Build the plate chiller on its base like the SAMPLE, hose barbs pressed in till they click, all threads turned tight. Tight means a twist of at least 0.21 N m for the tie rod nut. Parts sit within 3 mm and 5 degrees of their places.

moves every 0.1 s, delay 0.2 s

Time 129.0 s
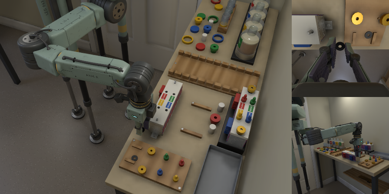C551 R493698381500600499460499408019e411648418

R526490545e514490494
R529497546e518491492
R531501546e522493490
R530503545e526494489
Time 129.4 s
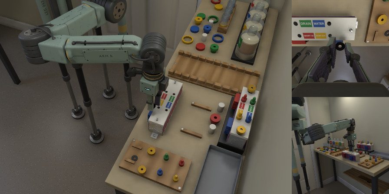C551 R504690400500600499460499408019e415641417

R530504545e528493489
R529504545
R525503539
R519504528
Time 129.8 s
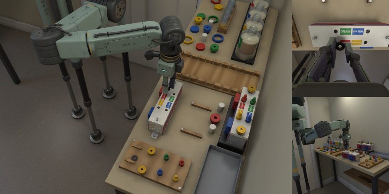C551 R517691420499600499460499408019e426638412

R512506517
R505506508
R501506503
R500506500
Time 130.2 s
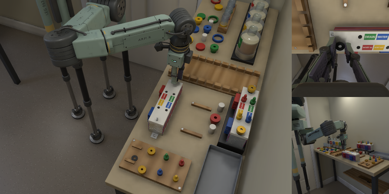C551 R525693431500600500460500408019e437637409

R500505499
hold
R500500500
hold
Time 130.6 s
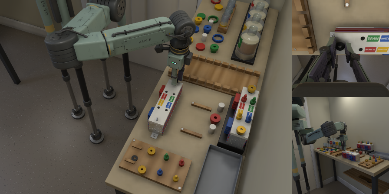C551 R525696431500600500460500408019e437638409

hold
R500503500
R500505500e500499500
R500505500
R500504500
R500503500
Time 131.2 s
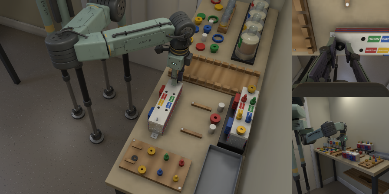C551 R525697431500600500460500408019e437638409

R500502500500500500512
hold
hold
hold
